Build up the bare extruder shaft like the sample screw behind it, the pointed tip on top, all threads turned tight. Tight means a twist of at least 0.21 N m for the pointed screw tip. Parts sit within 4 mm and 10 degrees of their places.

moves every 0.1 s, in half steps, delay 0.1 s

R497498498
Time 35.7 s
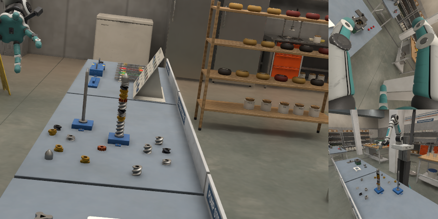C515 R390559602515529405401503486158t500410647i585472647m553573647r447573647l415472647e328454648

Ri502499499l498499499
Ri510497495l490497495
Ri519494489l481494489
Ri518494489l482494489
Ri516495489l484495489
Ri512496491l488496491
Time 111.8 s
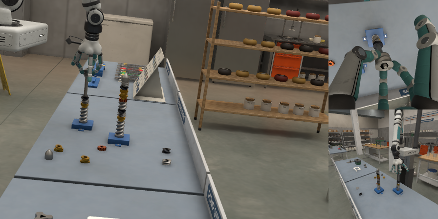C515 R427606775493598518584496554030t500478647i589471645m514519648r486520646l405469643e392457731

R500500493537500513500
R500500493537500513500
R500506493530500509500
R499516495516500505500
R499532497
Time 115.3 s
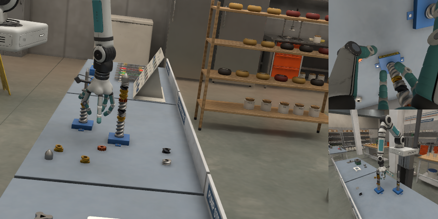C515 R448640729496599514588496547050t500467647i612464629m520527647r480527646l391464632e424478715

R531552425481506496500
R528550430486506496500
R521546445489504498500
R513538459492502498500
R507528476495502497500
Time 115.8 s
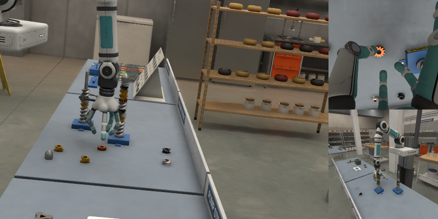C515 R456654711499600502590500543050t500467647i612464629m520527647r480527646l390465632e433491708

R503520488
R499510495
hold
hold
hold
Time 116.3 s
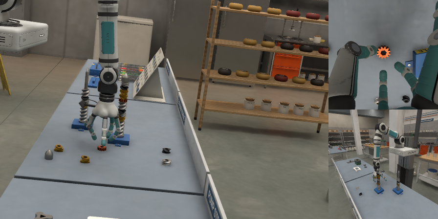C515 R457657709500600500591500542050t500467647i612464629m520527647r480527646l390465632e435495707

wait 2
R498506499t500501500m499499500l497499497
R498518499t500505498i499500501m497497498r502497499l498499498
R498530499t500502500i501500500m499499500r501499500l497499497
R498538499t500502500i500500501m499499500
R498532499t500504499i497501503m498497499r502497499l499499499
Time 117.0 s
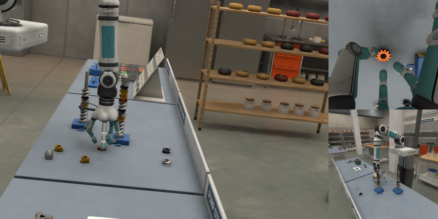C515 R457661709500600500591500542046t500470646i613463629m518525646r482526646l390464632e436499707

R498522499t500502500i499500500m499498500r501498500l497499497
R498510499t500504500m498497500r502497500
Rt500503501r502498501
R497500498t500504501m498497501r502497501
R497502498t500504500m498497500r503496500
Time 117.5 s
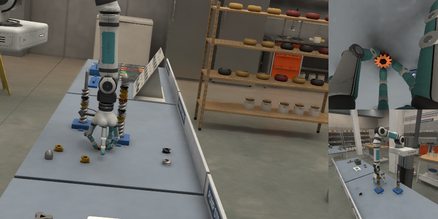C515 R457667709500600500591500542038t500475646i609465633m516522646r484523647l390464632e438504707

R499500497t500505500m497496500r503496500
Rt500505500m497496500r503495500
Rt500502499m499499499r501499499
Rt500505497i503499497m497497497r503496497l499500499
Rt500508495i499500500m496494496r505494496l502501502
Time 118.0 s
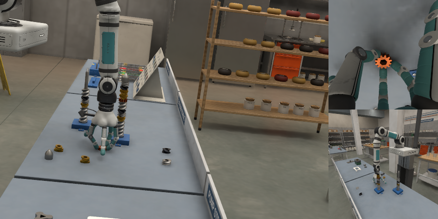C515 R457667709500600500591500542032t500477647i609465633m515520647r485520647l390464632e438504707

R498496499t500509495i496501503r505493496l505502504
R497488501t500508496i495502504m496494497l506502505
R496476502i497501502m495494497l506502505
R492462509i499501501l506502504
R489446519l504501503
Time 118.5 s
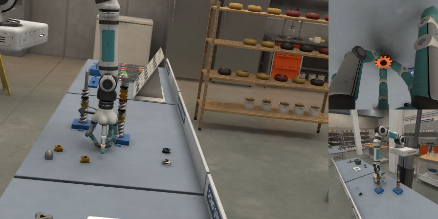C515 R457665709500600500591500542031t500479646i600467640m515520646r486520646l396466637e438502708

R481434531
R477424542i501500499l503501502
R471422552l501500501
R468422558
R466422561i502499499l501500500
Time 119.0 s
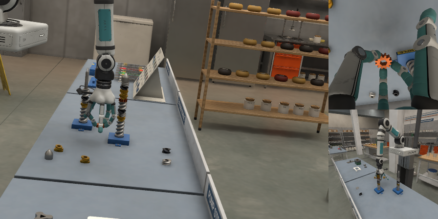C515 R451645720501600500591500542031t500479646i597469642m514520646r486520646l401468641e429485715

R466422561l501500500
R466422561
R467422562l504501502
R467422562
R468424560l505502503
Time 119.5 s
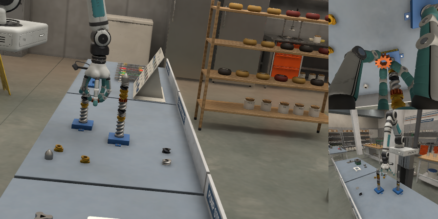C515 R443626736501600500591500542031t500479646i600468640m514520646r486520646l403468641e411467724

R467424562
R468424565499498502500
R470426566
R471428567502498501500
R472432570
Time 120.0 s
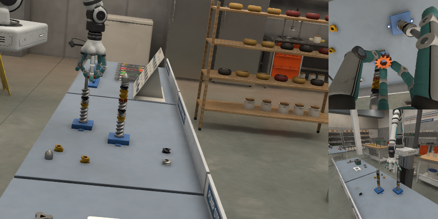C515 R434604756500600499590500543031t500479646i600468640m514520646r486520646l408470644e391455727

R474438571
R480452565
R483464555
R490478540502498501500
R493490526
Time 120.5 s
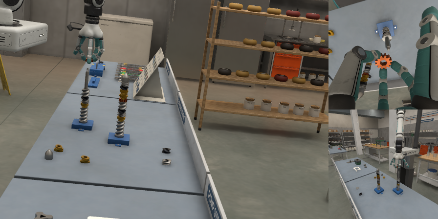C515 R428591773500600500590500544031t500479646i600468640m514520646r486520646l408470644e380450727

R496498511
hold
hold
R498510496
R497522498
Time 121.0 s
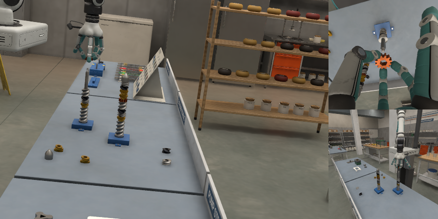C515 R427590776500600500590500544031t500479646i600468640m514520646r486520646l408470644e380451728

R497536498500498500500
R495544497
R497542498
R497534498
R498530496
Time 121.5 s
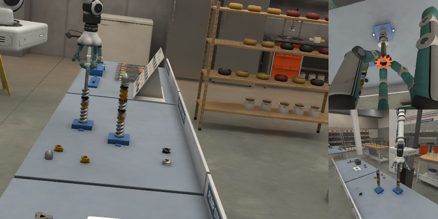C515 R427601776499600500589501545031t500479646i600468640m514520646r486520646l408470644e385454734

R499528497
R499522497
R497514498503500499500
R498506496514500504500
R499500495526500507500
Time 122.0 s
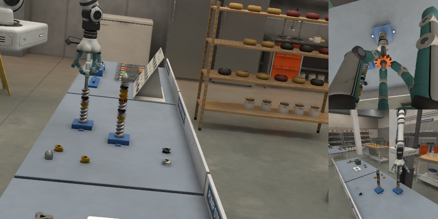C515 R427607776500600501589500545031t500479646i600468640m514520646r486520646l408470644e389458737

R500498493531500507500t500507497i499500500r506494496l501500500
R500498493529500506500
R499500495528500508500i498501501m495495497l501500500
R499500495530500509500i496501503l502501501
R500500493533500508500t500504498i495502503m499501501r504495498
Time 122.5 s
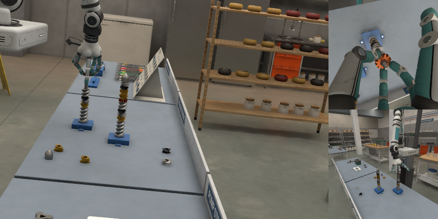C515 R427608775492596528590494544028t500479646i598468641m512517645r486520646l409470644e393457731

R500500493535498507500i498501501r504494497l501500500
R499500495537498508500i502499499
R499510497526500507500t500502499i501499499m501500499r501495498l497499499
R498522499511500502500i502499498m501500499l494498497
R497538501i506498496r501496499l494498497
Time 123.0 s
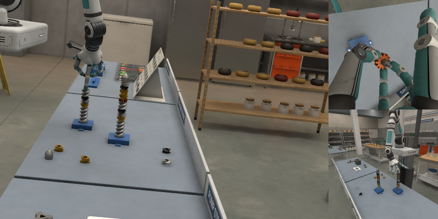C515 R427609775486584553590489542029t500478646i596468642m512518645r486520646l409470644e402461726

R498550499r502497499l495498497
R498552499i509497493l496499498
R497544498
R497530498
R497516498i504499497
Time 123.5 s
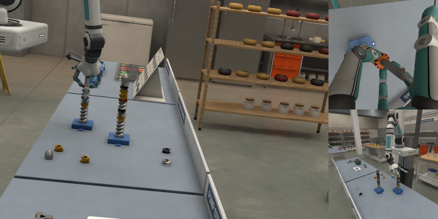C515 R427622775486584553590489542030t500478646i600467640m512518645r485520646l402468641e412470730

R498506499l499500499
Rt500504498m500499500r503496498
Rt500505498i503499498m499498500r503495498l501500501
Ri501500499l504501502
Rm499498499
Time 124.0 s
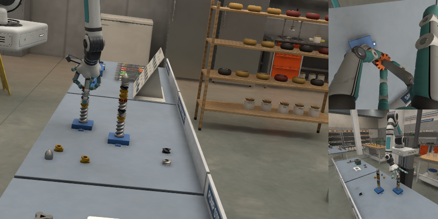C515 R427623775486584553590489542028t500478646i602467638m512517645r487520646l402468641e413472731

Rt500502499i499500500m500500499r501498499l501500500
R497498498t500499500i498500501m501501500r500501500l497499498
R497496498i497501502m501502500l496499498
R498496496m501501501
R500490493501500498500m501501501
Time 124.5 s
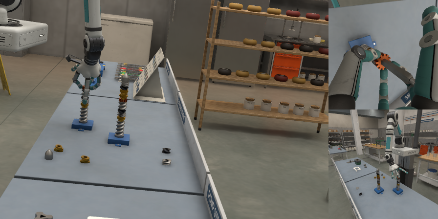C515 R427623775486584553590489542031t500477646i600467640m512517644r486521646l402468640e413471731

R501482487t500499500m501502501r499501500
R504470470500502496500t500495500i501500500m503505500r497504500l499500500
R508462451501502494500t500490500i507498495m506508501r495506500l493498495
R512460433502504489500i511497492m506508501r496504500l490497493
R517462417501504487500i509497492m504505501r497502500l491497492
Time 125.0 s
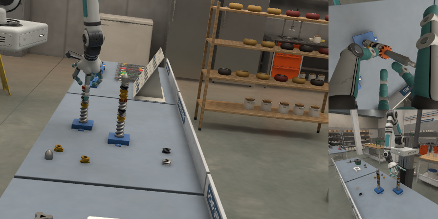C515 R429616767490584554590485541044t500470646i603467638m517523646r483525646l398467638e410466725

R519470406497504486500l493497494
R520484400490504485500i507497494l495498496
R522500401483506485500i506498495
R522512401477508488500l499500499
R524522402469508493500l499500499
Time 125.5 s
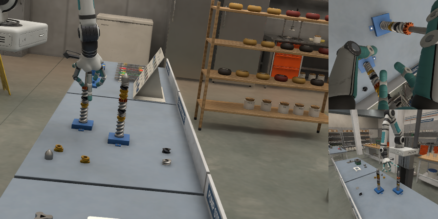C515 R436612741504588547589476538050t500467646i611464631m519527646r481526646l389464631e405459709

R524528402465506496500l498499498
R524534402466506498500l497499497
R522538401467506501500l498499498
R518544404470504503500
R513548408476502504500
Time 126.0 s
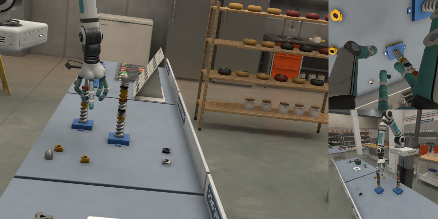C515 R442620717508597522591484539050t500467646i612464630m519527646r481526646l388463630e408461703

R510556410482502503500
R505562410485502502500
R501564412486502503500
R501564412489502503500
R502564415491502504500
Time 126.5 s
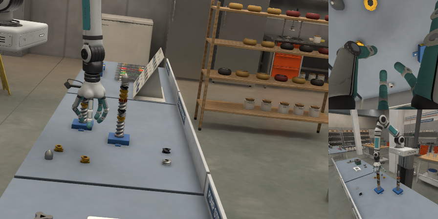C515 R445637689504600505592494539050t500467646i612464630m519527646r481526646l387463629e420473691

R500562418492502505500
R498556433494502506500
R498550450495502504500
R498538468
R498526485
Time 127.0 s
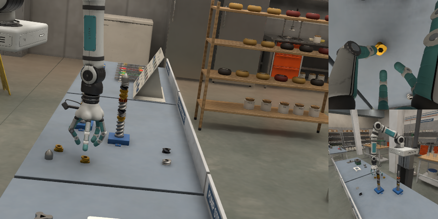C515 R446651672500600501593500538050t500467646i612464630m519527646r481526646l387463629e428488678

R498512496
R498504499
hold
R498498499
hold
hold
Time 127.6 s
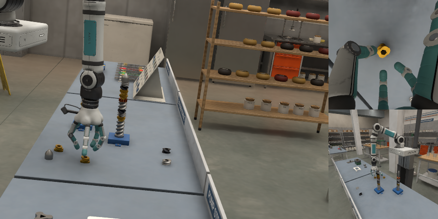C515 R446655670500600500593500538050t500467646i612464630m519527646r481526646l387463629e429492676

hold
R499498502
hold
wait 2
R496510500t500502500m499499500r501499500
R496522500t500503499m499498499r501498499l501500500
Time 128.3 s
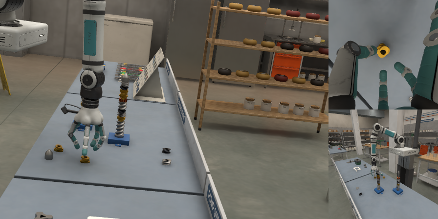C515 R446655670500600500593500538050t500467646i612464630m519527646r481526646l387463629e429492676

R498538499t500501500m500499500r500499500l500501500
R497546501t500501500m499499500r501499500
R496540500t500504499i498500502m498497499r502497499l499500500
R498526499t500502501i500500499m499499501r501499501l497499497
R498512499t500503501m498497501r502497501
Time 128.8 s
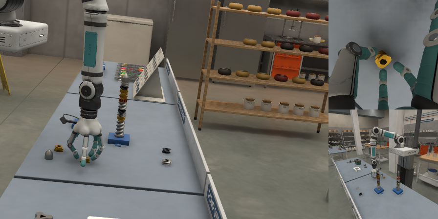C515 R446665670500600500593500538043t500471646i612464630m518524646r483524646l390465632e433501675

R497504501t500503501m498497501
R498502499t500505500m497496500r503496500
Rt500505500m496495500r503495500
Rt500505500m497495500r503495500
Rt500505500m496495500r503495500
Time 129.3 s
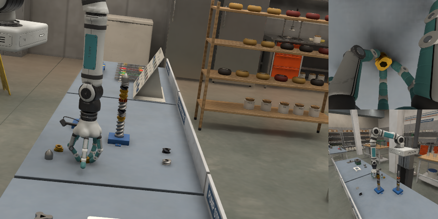C515 R446667670500600500593500538033t500476647i609465633m515520647r485520647l387464629e433503674

Rt500503498m498498498r502498498
Rt500506497i502499498m497496497r504496497l503501503
Rt500509494i499500501m495493495r505494495l506502505
R497496501t500509495i496501503
R497486501i495502504l506502505
R498476503i495502504l506502505
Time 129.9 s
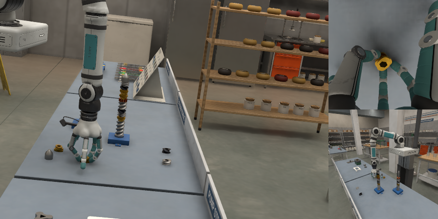C515 R446667670500600500593500538030t500478646i607465635m514519647r486519646l392465633e433503675

R496464514500494500500i494502504r504494497l506502505
R495452527500488500500l506502504
R492442544500480500500i496501503l507502504
R490436559500474500500i495502503l506502504
R488436574500470500500i496501502l507502504
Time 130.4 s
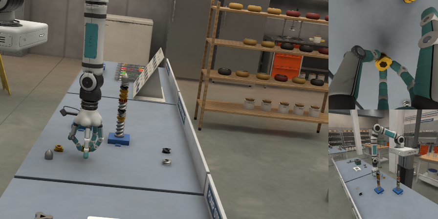C515 R445658675500600500590500543030t500478646i599468640m514519647r486519646l400468639e431493680

R486438582500466500500i499500500l506502503
R485438584500462500500i498501501l504501502
R485438584502462501500i497501502l503501501
R485440584501464503500
R486440585500464500500
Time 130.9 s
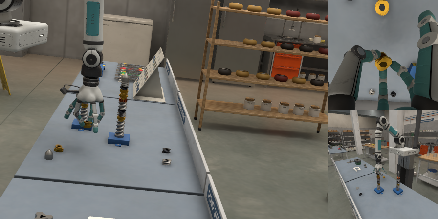C515 R441639698500600500570500572030t500478646i594469643m514519647r486519646l409471644e423476699

R486438585500464500500l501500501
R485438584502464501500
R485440584502464501500
R483440583502464501500
R483440583502462501500
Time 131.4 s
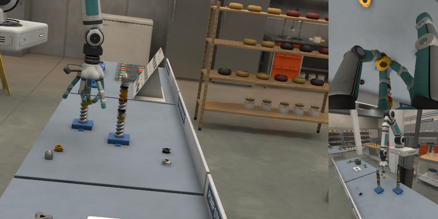C515 R438625719500600499544501590030t500478646i592470644m514519647r486519646l410471645e409463715

R480440584502462501500
R480440584502464501500
R480440584502464501500
R480442584502462501500
R482444585502464501500
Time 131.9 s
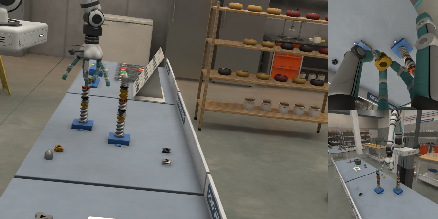C515 R432607745500600499507501600030t500478646i592470644m514519647r486519646l411471645e391454723

R482446587502466501500
R483448586502468501500
R487456576500472500500
R491466565500478500500
R494476545502484501500
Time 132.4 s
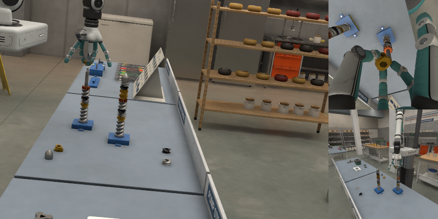C515 R428593768500600499476501597030t500478646i592470644m514519647r486519646l411471645e381450727

R497484528502490501500
R497492512
hold
hold
R499498497
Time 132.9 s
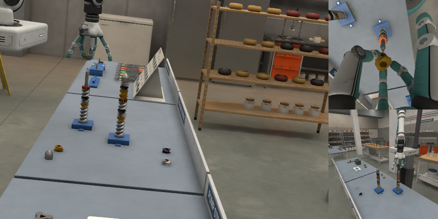C515 R427590776500600499468501595030t500478646i592470644m514519647r486519646l411471645e380451728

hold
hold
hold
R499498497
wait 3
R498512496
R499526495
R499540495
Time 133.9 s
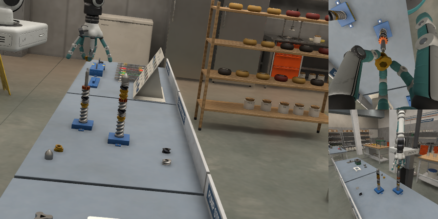C515 R427591776500600499468500595030t500478646i592470644m514519647r486519646l411471645e380451729

R498548496
R498544496
R498536496501500498500
R499534497
R498536496
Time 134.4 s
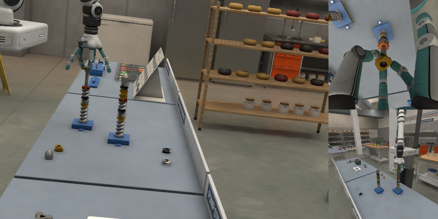C515 R427603775500600499468500595030t500478646i592470644m514519647r486519646l411471645e387455735

R498540496i501500499m496492496
R498542496
R498544496
R498542496i498500501
R498532496
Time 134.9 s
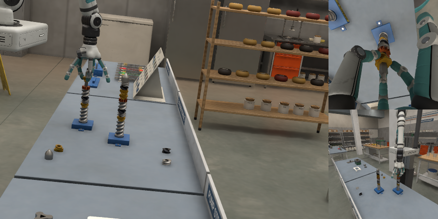C515 R427614775500600500468500595030t500478646i593470644m514519647r486519646l411471645e393461741

R498522496
R498510496
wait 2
Rt500505498m497494497r503495498
R498496496t500502499m499498499r501498499
Rt500499500m500501500r500501500
R498494496t500500499m500499500r500500499
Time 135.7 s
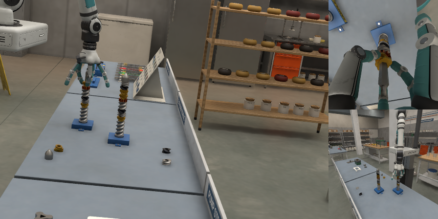C515 R427619775500600500468500595031t500478646i591470645m514520647r486520647l411471645e396465744

R498484496t500500499m500499500
R499470497t500499500m501500500r500499500
R498450499t500497500m501502499r499501499
R499432497t500493501i505498497m504505499r497504500l495498497
R500420493505500496500t500492501i512496492m504506500r496506500l487496492
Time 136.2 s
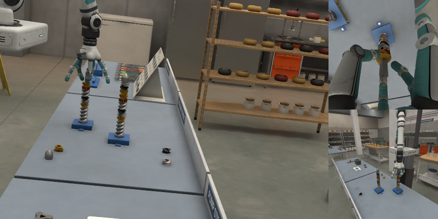C515 R427613775500600500468500595034t500476645i591470645m515521647r485521647l411471645e392461741

R501418487510500492500t500493501i513496492l484495490
R504432474515500483500i513496491m502502500l486495490
R505452461518500478500i511497492r499501500l489496491
R503482444515500479500i508498493l492497494
R504512430509500485500i505499495
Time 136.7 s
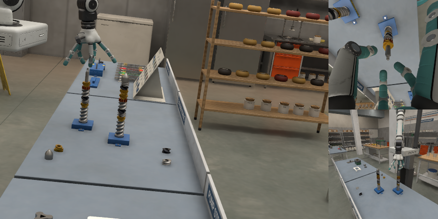C515 R429595770512599510468494594049t500467647i607465634m519526647r481526647l393465634e378449725

R503538420500500493500
R500554414493500500500i504499496l500500499
R498564410491500504500i504499496
R498566410491500507500l497499497
R497566407490500508500l498499498
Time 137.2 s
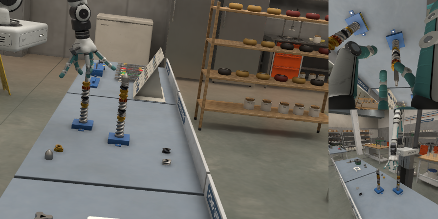C515 R430604752517598511467495594050t500467647i609465633m519527646r481527647l390464631e385450722

R497564407490500508500
R495564408492500509500l497499497
R493564407494500510500
R486562407495500509500
R480560409496500507500
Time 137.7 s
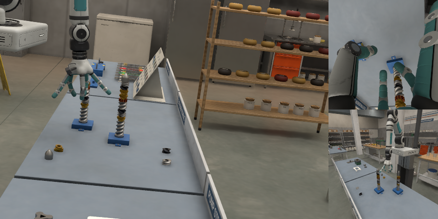C515 R428624725508600503467500594050t500467647i609465633m519527646r481527647l390464631e406461718

R474560412497500505500
R468562413497502505500
R466564417497500505500
R469564423498500503500
R473558440498500503500
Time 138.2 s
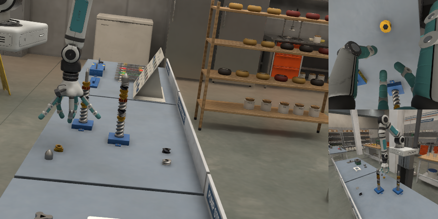C515 R421642701502600500467500594050t500467647i609465633m519527646r481527647l389464631e425478701

R480550455
R488538474499500502500
R493526489
R498512496
R498504499
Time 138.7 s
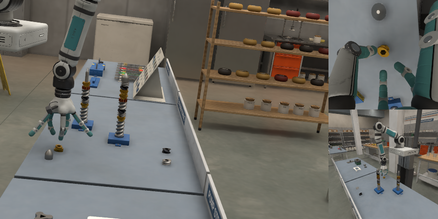C515 R417655691500600500467500594050t500467647i609465633m519527646r481527647l389464631e432491688

hold
hold
R498508499t500501500i504498496m499499500r501499500l498500498
R497522501t500503499m499498499r501498499
R499536502t500501500m499499500r501499500
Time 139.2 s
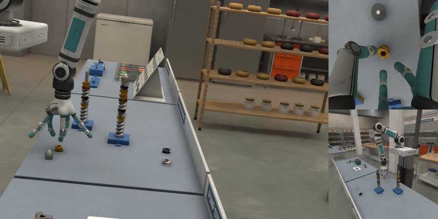C515 R417656691500600500467500594049t500467647i609465633m519526646r481526647l389464631e433493688

R499544502t500502499i503499497m499499499r501498499l498499498
R498538499t500505498i501500499m497497499r503496499l500500499
R498526499t500502501i503499497m499499501r501499501l497499497
R498514499t500502501m499498501r502498501
Rt500502501m498497501r502497501
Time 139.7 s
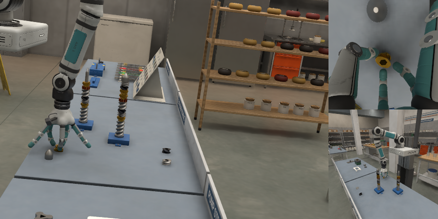C515 R417666691500600500467500594041t500472645i609465633m517524646r483523646l392465633e437503687

R498500499t500505500m497496500r503496500
R498500499t500505500m497496500r503496500
Rt500505500m497496500r503495500
Rt500501500m497496500r500499500
Rt500502499m499498499r502498499
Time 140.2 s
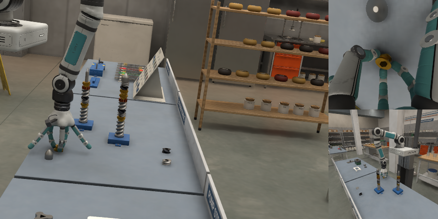C515 R417667691500600500467500594033t500476647i610464632m515520647r486520647l390464632e437504687

Rt500506497i501500499m497496497r504495497l499500499
Rt500508496i497501502m496495496r505494496l503501502
R498496499t500506497i495502504m497496497r504495497l505502505
R497488501i495502504m497496498l505502504
R498476503500502500500i497501502l504501503
